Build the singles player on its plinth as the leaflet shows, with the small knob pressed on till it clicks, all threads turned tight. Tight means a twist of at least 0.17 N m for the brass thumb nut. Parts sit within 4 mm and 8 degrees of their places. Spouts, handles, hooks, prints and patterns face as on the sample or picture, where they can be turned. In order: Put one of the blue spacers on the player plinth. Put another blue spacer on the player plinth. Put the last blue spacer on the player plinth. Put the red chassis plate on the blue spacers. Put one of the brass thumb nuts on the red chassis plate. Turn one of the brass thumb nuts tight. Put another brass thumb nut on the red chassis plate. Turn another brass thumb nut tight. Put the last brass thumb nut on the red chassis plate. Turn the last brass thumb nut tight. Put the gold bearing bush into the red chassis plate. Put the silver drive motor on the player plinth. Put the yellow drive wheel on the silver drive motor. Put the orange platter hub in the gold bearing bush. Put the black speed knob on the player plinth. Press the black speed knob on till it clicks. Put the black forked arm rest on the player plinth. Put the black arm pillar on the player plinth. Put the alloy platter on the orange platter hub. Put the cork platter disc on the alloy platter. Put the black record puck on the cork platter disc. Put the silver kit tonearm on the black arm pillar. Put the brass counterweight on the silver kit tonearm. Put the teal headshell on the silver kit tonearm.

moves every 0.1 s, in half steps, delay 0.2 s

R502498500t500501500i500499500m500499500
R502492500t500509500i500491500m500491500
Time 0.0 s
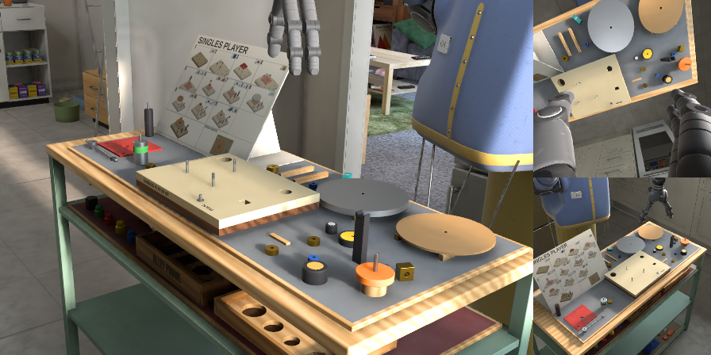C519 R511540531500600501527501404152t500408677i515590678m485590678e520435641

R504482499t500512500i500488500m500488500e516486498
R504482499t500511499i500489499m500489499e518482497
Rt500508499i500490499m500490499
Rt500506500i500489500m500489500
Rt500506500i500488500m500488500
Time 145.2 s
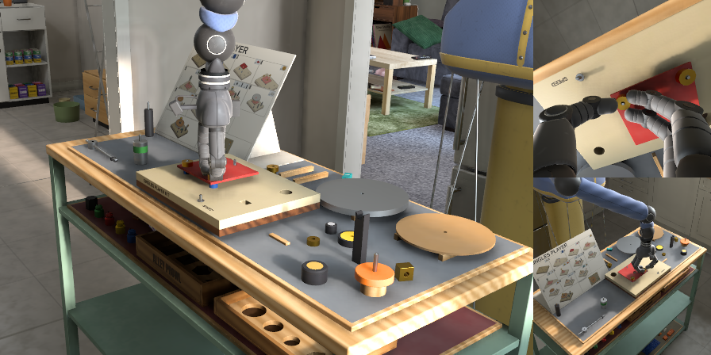C519 R477603551499600501490499600011t500482658i515515660m485515661e482463646

R505498503500598500500e495534509
R507498503500600500500
R506498501500600502500
R506498501500600502500e495534509
R506498501498598500500
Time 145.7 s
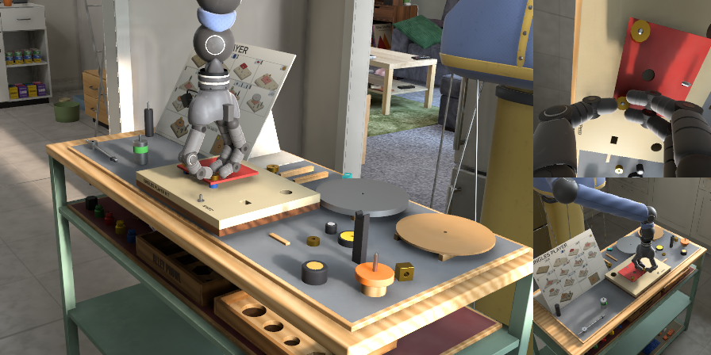C519 R477603551499600501575500567011t500482658i515515660m485514660e481472650

R506498501498600500500
R507498503500600500500e497532507
R506498501500598500500
R506498501500598500500
R506498501500598500500e501528504
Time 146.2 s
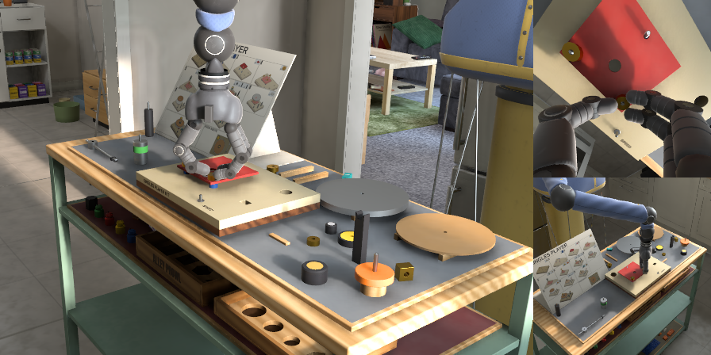C519 R477603551499600501598501478011t500482658i515515660m485514660e480480653

R506498501500600500500
R506498501498596500500
R506498501498596502500e500530502
R506498501500596502500
R506498499500594500500e502526498
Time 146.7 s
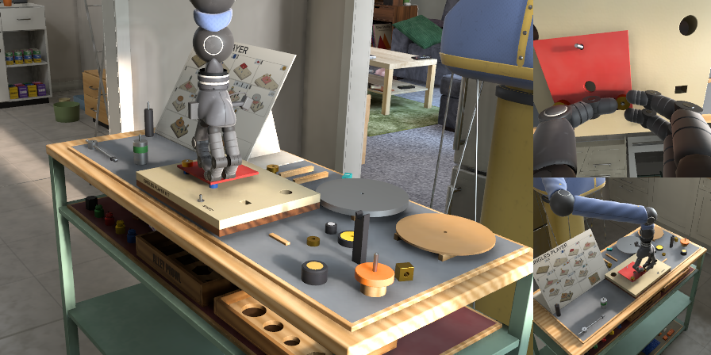C519 R477603551499600501541501409011t500482658i515515660m485514661e480487655

R506498499498594500500
R504500499498596500500e501522504
R502500500500596500500
R500500500500598500500i500494496m500486493
R500498500498578500500t500512494i500495498m500485493
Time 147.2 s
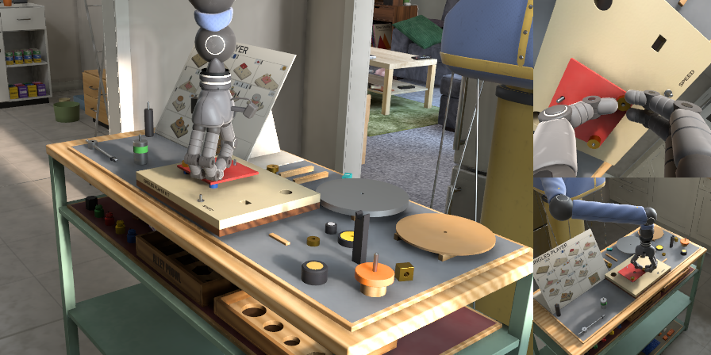C519 R478603551499600501455500411011t500482658i515512659m485518661e480493656

R498498502500540502500
R498498502500512500500t500512494i500498499m500484492
hold
hold
Rt500507496i500500499m500490495e500494498
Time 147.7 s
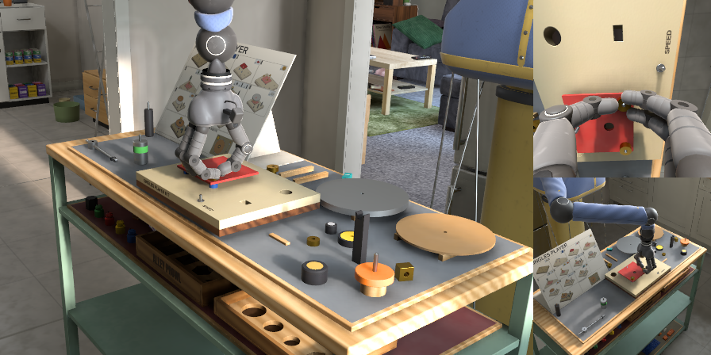C519 R478603551499600501416500446008t500483658i515508658m485518662e480497656

Rt500501500i500500499m500499500
Rt500499500i500502500m500501500e499490496
Rt500497500i500503500m500503500
Rt500495500i500505500m500504500
Rt500492501i500513501m500507499
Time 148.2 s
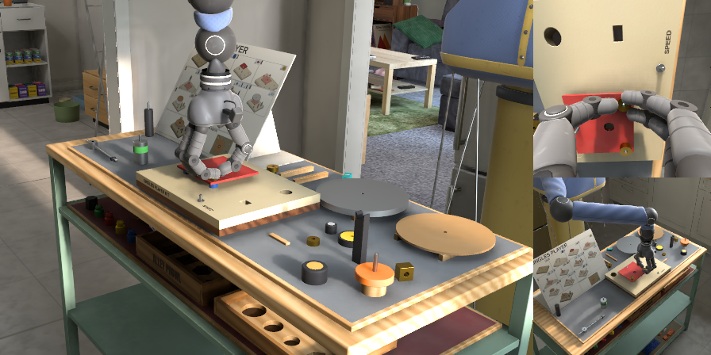C519 R478603551500600501415500447008t500483658i515508658m485518662e480495656

Rt500496501i500517503m500503499
Ri500518504m500501499
Rm500499499
Ri500502501
Ri500497500
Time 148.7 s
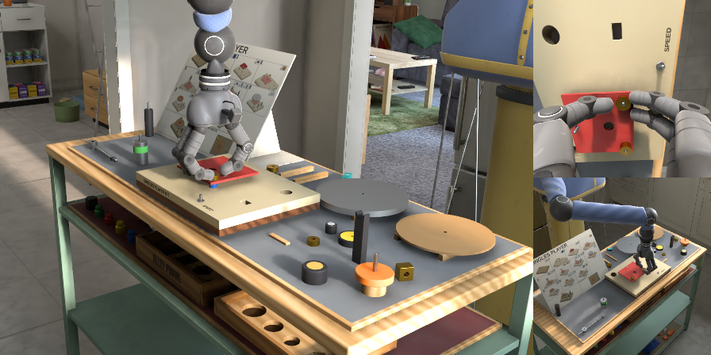C519 R478603551500600501415500447025t500476659i515522659m485524661e480494656

Re499486496
R506486497m500499500e498468490
R507464495500496502500e498456490
R520456485500488500500e501442478
R541470467500476500500e507432456
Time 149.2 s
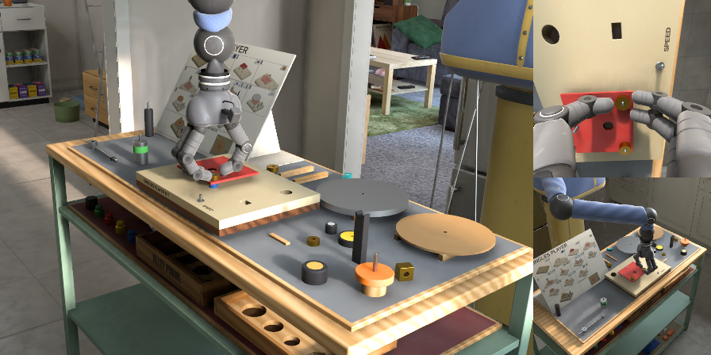C519 R478603551500600501415500447025t500476659i515523660m485523660e480491655

R555486451500466500500e514432435
R563504448502462500500e517464429
R560504446500462500500e517484437
R561510448500462498500
R559510450500464498500
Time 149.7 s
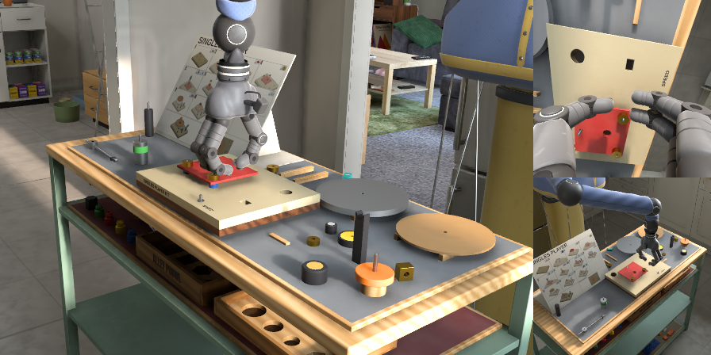C519 R488597542499600501430500428024t500476659i515523660m485523660e482475643

R559508450500464500500
R561508448500462500500e521502440
R561508448500462500500e525500437
R561508448500462500500e527504437
R561508448500462498500e527506439
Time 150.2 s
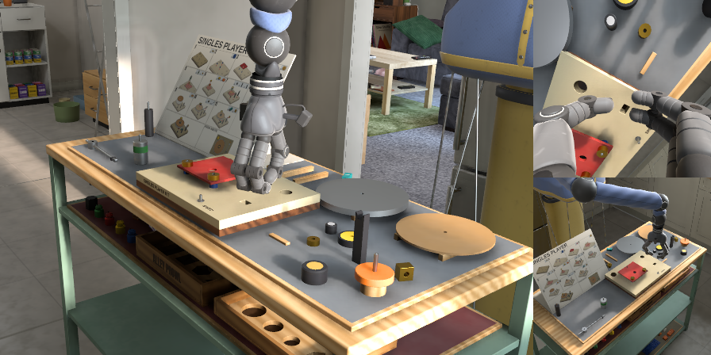C519 R504601528499600501460501408024t500476659i515523660m485523660e487475626

R561510448500464498500e527506441
R559512450498464500500e531510441
R554518457498468500500e529514449
R540528468500476500500e522518458
R525534480500484500500
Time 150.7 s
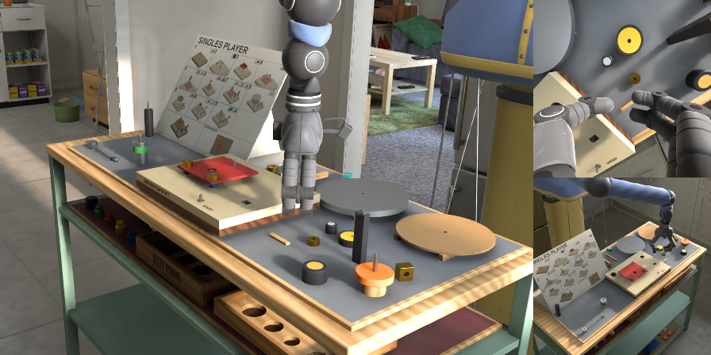C519 R520604514500600501495501400024t500476659i515523660m485523660e495475609

R511530492
R506524499
hold
R502500500
hold
